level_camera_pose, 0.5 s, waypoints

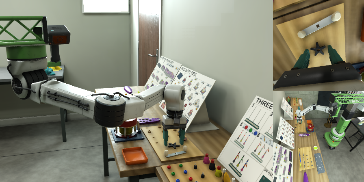R 161 534 1049, 0 100 0, -99 0 -15, 62. Base. Camera 564, 0 27 96, 100 1 0
R540634512500600500401500485062 B500500500

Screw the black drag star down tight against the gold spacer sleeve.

R540635512500600500401500485022
